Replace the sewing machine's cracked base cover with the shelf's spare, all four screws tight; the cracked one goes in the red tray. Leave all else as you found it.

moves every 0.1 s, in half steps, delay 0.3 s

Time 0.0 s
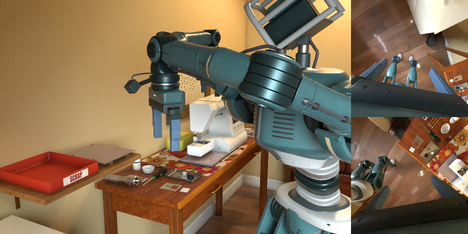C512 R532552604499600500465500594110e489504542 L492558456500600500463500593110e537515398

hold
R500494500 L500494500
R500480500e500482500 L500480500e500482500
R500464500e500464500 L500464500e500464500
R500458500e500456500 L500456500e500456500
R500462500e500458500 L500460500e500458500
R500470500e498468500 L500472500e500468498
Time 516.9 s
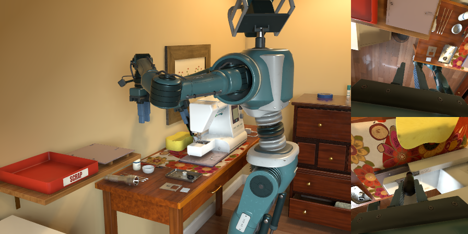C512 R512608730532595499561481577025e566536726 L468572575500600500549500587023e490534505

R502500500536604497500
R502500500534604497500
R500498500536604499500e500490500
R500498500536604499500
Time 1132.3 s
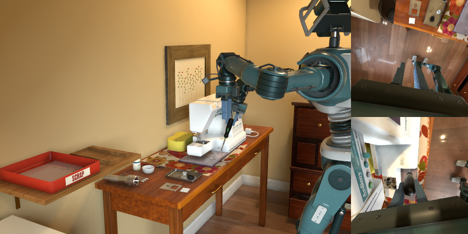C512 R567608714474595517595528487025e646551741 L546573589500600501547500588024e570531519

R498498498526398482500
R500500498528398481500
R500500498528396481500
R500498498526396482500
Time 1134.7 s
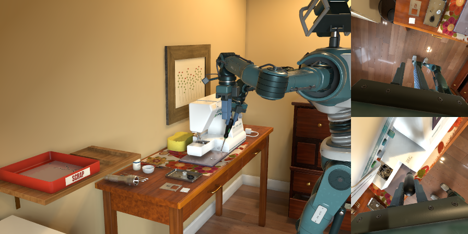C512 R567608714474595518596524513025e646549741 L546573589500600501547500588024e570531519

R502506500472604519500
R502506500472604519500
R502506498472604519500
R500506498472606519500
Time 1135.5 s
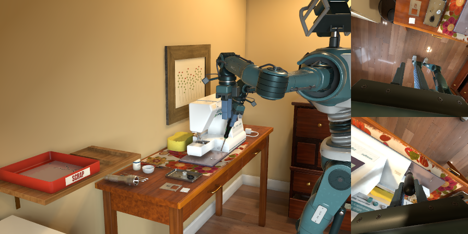C512 R567608713474595518502519402025e648560738 L546573589500600501547500588024e570531519

R500504498472604519500
R500504500472604519500
R500504500472604519500
R498504500471604517500
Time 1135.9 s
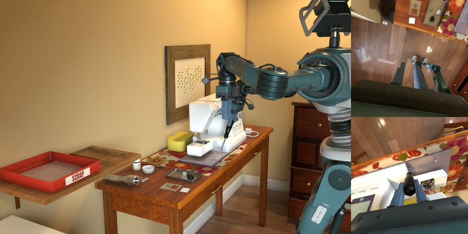C512 R567608713474595518439498421025e648565736 L546573589500600501547500588024e570531519

R498504500471604517500
R500506500472604519500
R500506500472604519500
R500504500473596516500
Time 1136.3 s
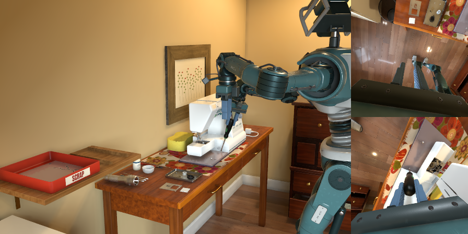C512 R567608713474595518403474499025e648574731 L546573589500600501547500588024e570531519

R500500500483560510500
R500498500494514501500
R502496500507460491500
R502498500519418484500
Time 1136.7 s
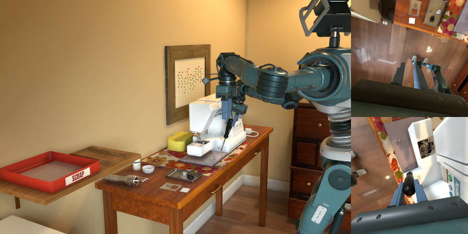C512 R567608713474595518427468560025e648580726 L546573589500600501547500588024e570531519

R502500500524400482500
R502500498526398482500
R502500498526398482500
R502500500524398482500
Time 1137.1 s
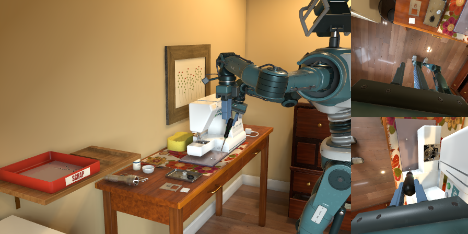C512 R567608713474595517405472514025e648575730 L546573589500600501547500588024e570531519

R502498500524398482500
R502498500526396482500
R500500500526396482500
R500500502526398482500
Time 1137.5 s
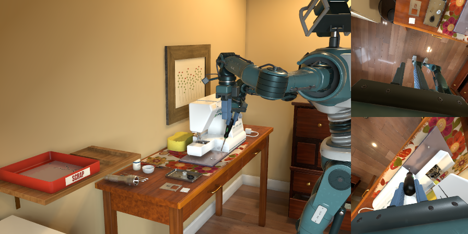C512 R567608713474595517421490439025e648568735 L546573589500600501547500588024e570531519

R500500504526398482500
R500500504526396482500
R500500502526398482500
R500500502526398482500
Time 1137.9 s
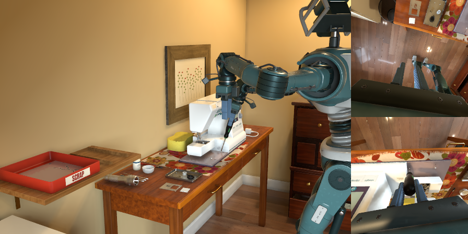C512 R567608713475595517487514402025e648561738 L546573589500600501547500588024e570531519

R498498502526396482500
R498498502526396482500
R498500502529398483500
R498500500529398483500
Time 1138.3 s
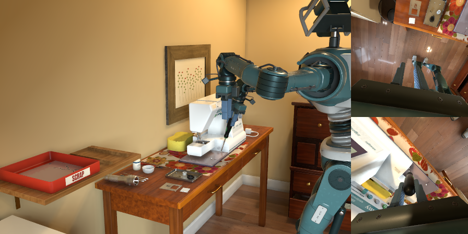C512 R567608713475595516553528420025e647557740 L546573589500600501547500588024e570531519

R498498500526398482500
R498498500526398482500
R498500500526396482500
R500500500526396482500
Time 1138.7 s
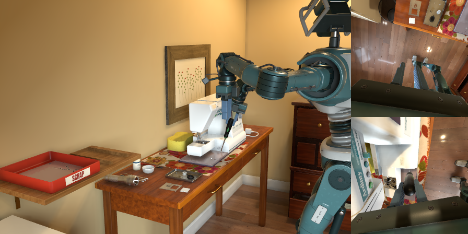C512 R567608714475595517596526497025e646550741 L546573589500600501547500588024e570531519

R500498498526398482500
R500498498526398482500
R498500498526396482500
R498500498528396481500
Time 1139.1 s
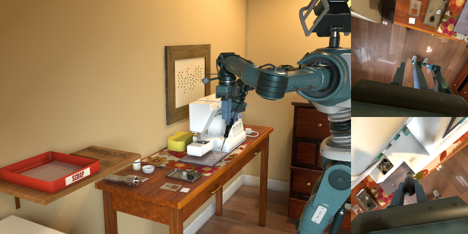C512 R567608714475595517571507570025e645545741 L546573589500600501547500588024e570531519

R500500498528398481500
R500500500525404484500
R500504500515440489500
R498506502
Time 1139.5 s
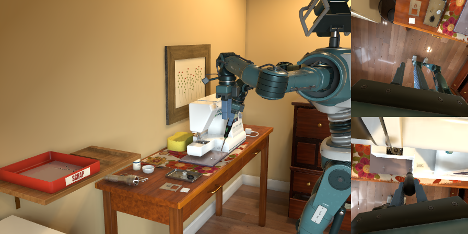C512 R567608713475595517501483598025e643541741 L546573589500600501547500588024e570531519

hold
R500504502500500500500
hold
hold
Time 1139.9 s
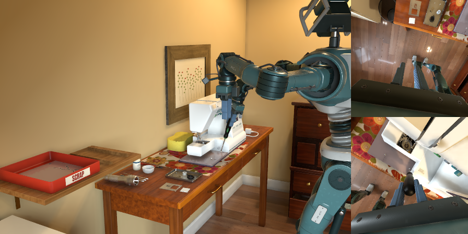C512 R566608713475595517475477594025e643539741 L546573589500600501547500588024e570531519

R500504500489544509500
R502504500477588516500
R502504502472604519500
R500504504472604519500
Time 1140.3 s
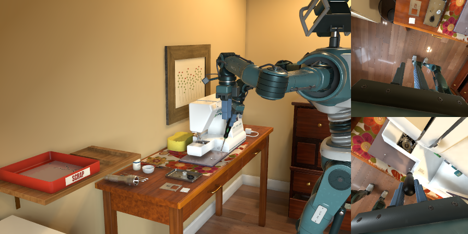C512 R567608713475595517478477595025e643539741 L546573589500600501547500588024e570531519

R500504502472604519500
R502504502472604519500
R502504502472604519500e506518499
R502504500472604519500
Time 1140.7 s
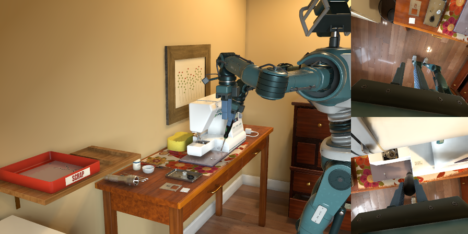C512 R567608713474595518560501580025e645545741 L546573589500600501547500588024e570531519

R502506500472604519500
R502506500472604519500
R502506500472604519500
R502506500472604519500
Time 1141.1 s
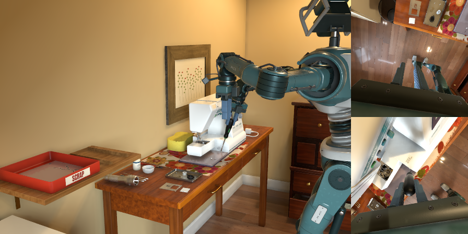C512 R567608714474595518596524513025e646549741 L546573589500600501547500588024e570531519

R502506500472604519500
R500504500472604519500
R500506498471604517500
R500506498472604519500
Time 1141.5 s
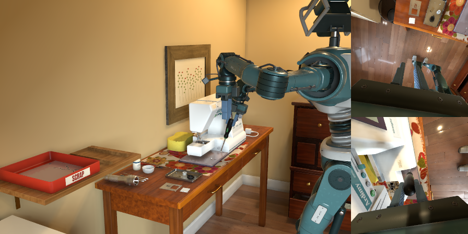C512 R567608714474595518572531438025e647555740 L546573589500600501547500588024e570531519

R502506498472604519500
R500506498472604519500
R500506498472604519500
R500504498472604519500
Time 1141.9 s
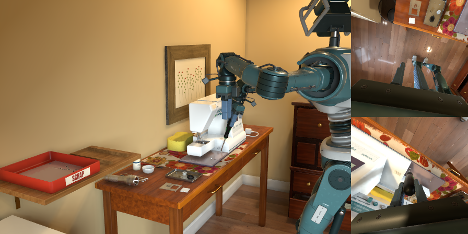C512 R567608713474595518503519402025e648561738 L546573589500600501547500588024e570531519

R500504500472604519500
R498504500472604519500
R498504500472604519500
R498504500472604519500
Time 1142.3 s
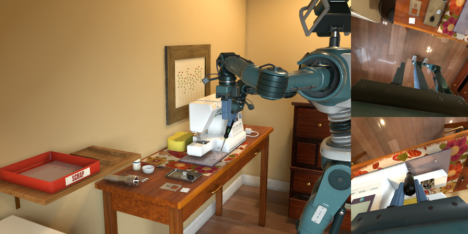C512 R567608713474595518431495427025e648567735 L546573589500600501547500588024e570531519

R500504500472604519500e500528482
R500504500471602517500
R498504500471602517500
R500504500473596516500
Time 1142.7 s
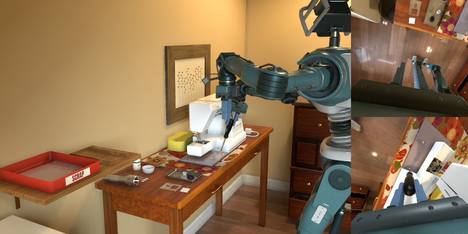C512 R567608713474595518404476489025e649573732 L546573589500600501547500588024e570531519

R500502500483562510500
R500498500494516501500
R502498500509460491500
R502498498521418484500
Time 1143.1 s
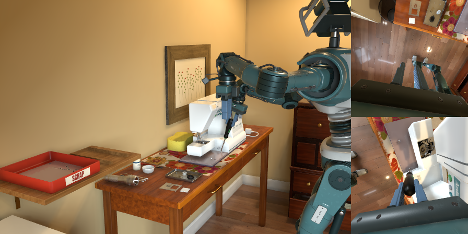C512 R567608713474595518425468558025e648579727 L546573589500600501547500588024e570531519

R502498500524400482500
R502498500524398482500
R502500500526398482500
R502500500526398482500
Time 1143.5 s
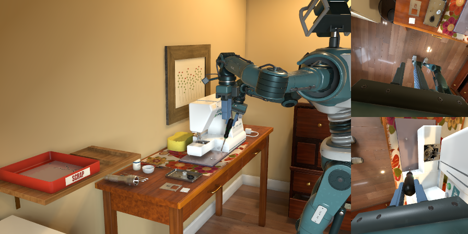C512 R567608713474595517405472514025e648575730 L546573589500600501547500588024e570531519

R502500500526396482500
R502500500526396482500
R500498502526398482500
R500498502526398482500
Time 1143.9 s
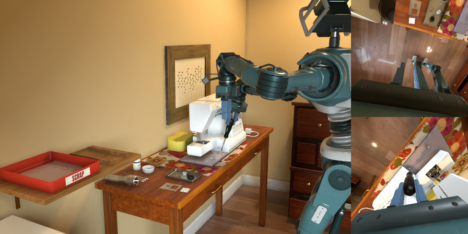C512 R567608713474595517416487447025e648569734 L546573589500600501547500588024e570531519

R500498502526398482500
R500498500526396482500
R500498502526396482500
R500500502526398482500
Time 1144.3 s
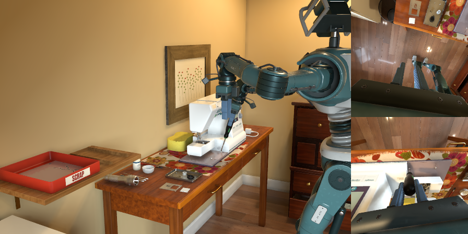C512 R567608713474595517487514402025e648561738 L546573589500600501547500588024e570531519

R498500502526398482500
R498498500526398482500
R500498500526398482500
R500498500526396482500
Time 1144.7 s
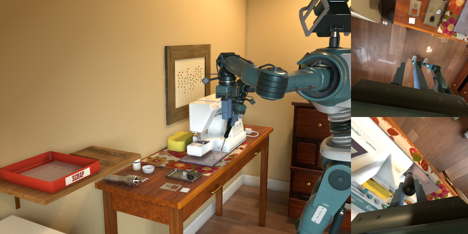C512 R567608714475595517561530426025e647555740 L546573589500600501547500588024e570531519

R498500500526396482500
R498500500526398482500
R498500500526398482500
R498500500526396482500
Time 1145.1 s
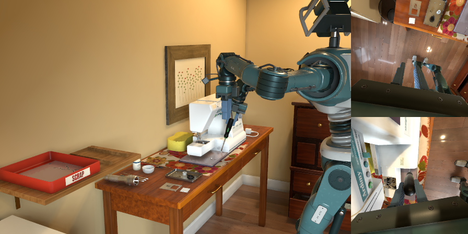C512 R567608714474595517596526497025e646550741 L546573589500600501547500588024e570531519

R498498500526396482500
R500498498526398482500
R500500498528398481500
R500500498528396481500
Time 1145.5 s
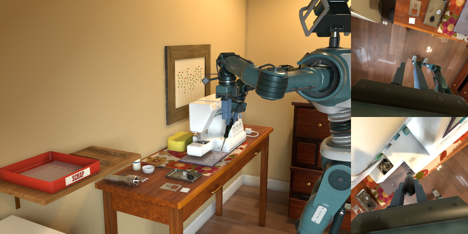C512 R567608714474595517577510562025e645546741 L546573589500600501547500588024e570531519

R500498498526396482500
R500500498524404482500
R498504500517440488500
R498506502
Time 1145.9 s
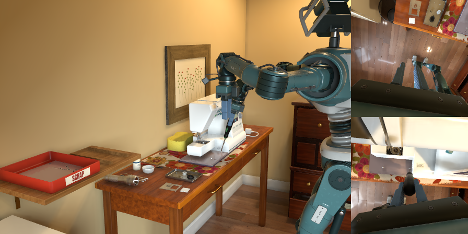C512 R567608713474595517501483599025e644541742 L546573589500600501547500588024e570531519

hold
R500504502
hold
hold
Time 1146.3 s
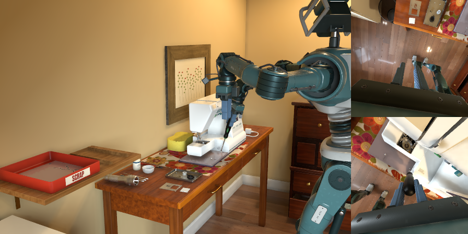C512 R566608713475595517474476594025e643539741 L546573589500600501547500588024e570531519

R500504502489544507500
R502504502477586516500
R502504502474602518500
R500504502472604519500
R500504502472606519500
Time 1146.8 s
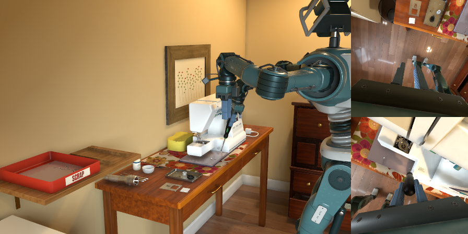C512 R567608713474595517506484598025e644541741 L546573589500600501547500588024e570531519

R502504502472604519500
R502504502472604519500
R502504500472604519500
R502504500471604517500
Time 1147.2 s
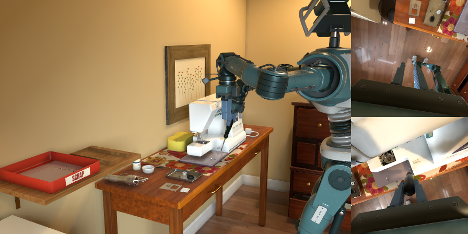C512 R567608714474595517574508567025e645546741 L546573589500600501547500588024e570531519

R502504500472604519500
R502504500472604519500
R502504500472604519500e504520496
R502504498471604517500
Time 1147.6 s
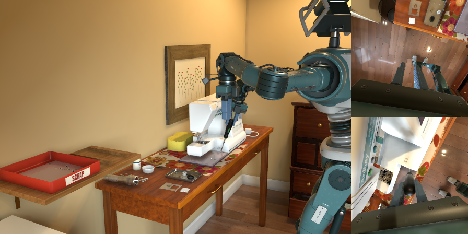C512 R567608714474595518596527493025e646551741 L546573589500600501547500588024e570531519

R500506498472604519500
R502506498472604519500
R500506498472604519500
R500506498472604519500
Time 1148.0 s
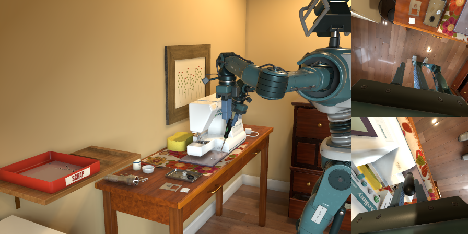C512 R567608714474595518557530424025e647556740 L546573589500600501547500588024e570531519

R500504498471604517500
R500504498472604519500
R500504498472604519500
R500504498472602519500
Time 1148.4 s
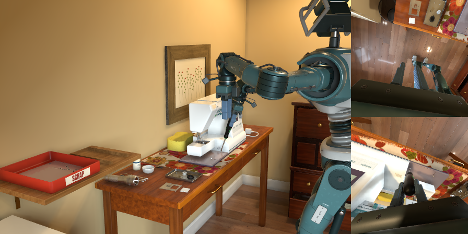C512 R567608713474595518483513402025e648562738 L546573589500600501547500588024e570531519

R498504498471602517500
R498504498471604517500
R498504500472604519500
R500504500472602519500
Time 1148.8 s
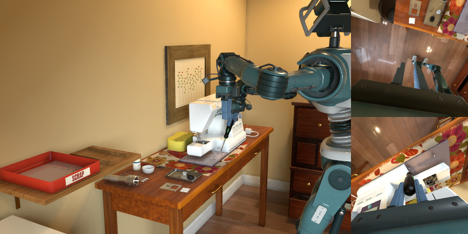C512 R567608713474595518425492434025e649567735 L546573589500600501547500588024e570531519

R498504500471602517500
R498504500471604517500
R500504500473596516500
R502500500483560510500
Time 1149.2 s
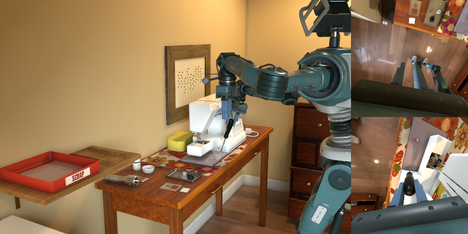C512 R567608713474595518406471518025e648576729 L546573589500600501547500588024e570531519

R500498500494514501500
R500496498509460491500
R502498498521418484500
R502498500524402482500
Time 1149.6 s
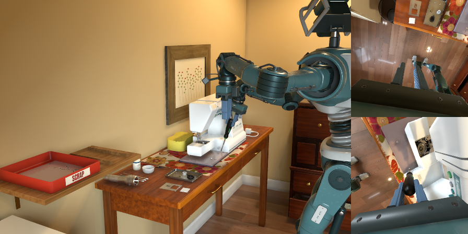C512 R567608713474595517426469560025e648580726 L546573589500600501547500588024e570531519

R502500500526398482500
R502500500526396482500
R502500500526396482500
R502500500526398482500
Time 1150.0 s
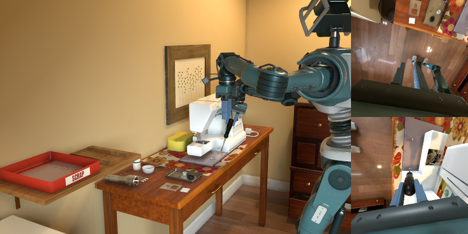C512 R567608713475595517403475494025e648573731 L546573589500600501547500588024e570531519

R500498500526398482500
R500498502526398482500
R500498502526398482500
R500500502526396482500
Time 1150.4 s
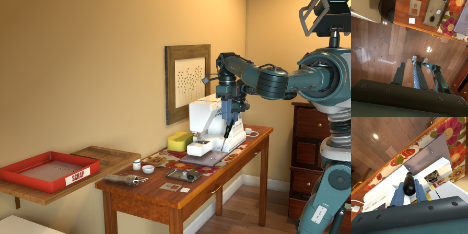C512 R567608713475595517428493431025e648568735 L546573589500600501547500588024e570531519

R500498502526396482500
R500498502524398482500
R500498502524398482500
R500500502526398482500
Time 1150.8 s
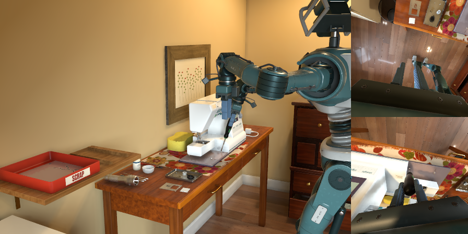C512 R567608713475595517507520402025e648560738 L546573589500600501547500588024e570531519

R498500500526396482500
R498500500526396482500
R498500500526398482500
R500500502526398482500
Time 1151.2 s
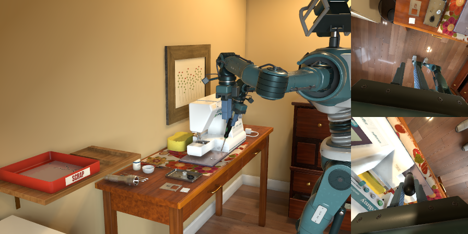C512 R567608714475595517575530441025e647554740 L546573589500600501547500588024e570531519

R500500502526396482500
R498500500528396481500
R498498500528398481500
R498500500526398482500
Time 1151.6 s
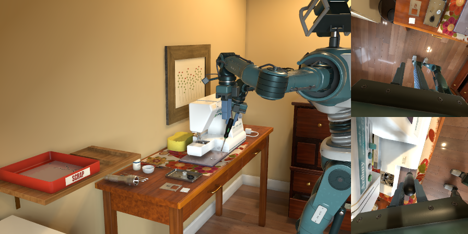C512 R567608714474595516596523517025e646549741 L546573589500600501547500588024e570531519

R498500498526398482500
R500498498526396482500
R500498498526396482500
R500500498526398482500
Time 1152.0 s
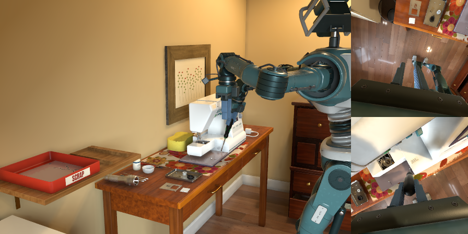C512 R567608714475595517557501582025e645544741 L546573589500600501547500588024e570531519

R500500498527404484500
R498504500517440490500
R498506500506478495500
hold
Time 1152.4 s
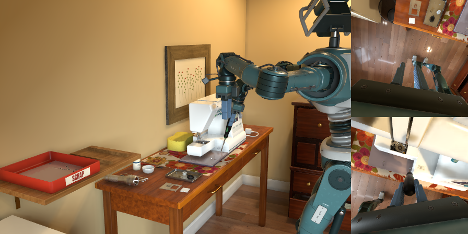C512 R567608713475595517484478596025e643540741 L546573589500600501547500588024e570531519

hold
R500504502489544509500
R502504502477588516500
R502504502472604519500
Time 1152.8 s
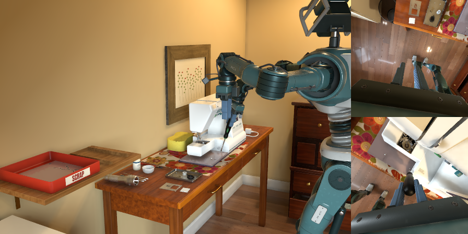C512 R566608713475595517474476594025e643540741 L546573589500600501547500588024e570531519

R502504502472604519500
R502504502472604519500
R502504502472606519500
R502504502472606519500
